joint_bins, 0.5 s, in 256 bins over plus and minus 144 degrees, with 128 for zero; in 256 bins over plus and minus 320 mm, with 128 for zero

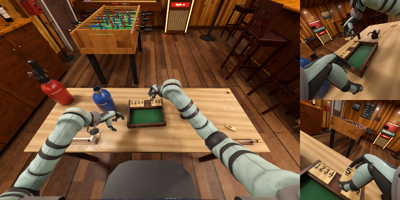R joints 40 15 -29 105 50 -95 82, 515 -1 114, -3 41 -91, 100 6 0, 30, tips 13 10 105, 13 68 106, 5 38 52. L joints 5 37 -8 134 81 -90 47, 351 163 90, -18 -38 -91, -90 43 0, 37, tips 13 -5 104, 13 -73 105, 5 -37 62. Torso joints 244. Base. Head 0 46. Camera 137 2 581, 60 0 -80, 0 -100 0

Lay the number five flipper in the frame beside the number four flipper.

127 125 124 121 121 138 125 47 128 128 128 128 128 128 128 128 128 128 128 128 128 128 128 128 119 128 128 128 128 128 128 128 128 128 128 128 128 128 128 128
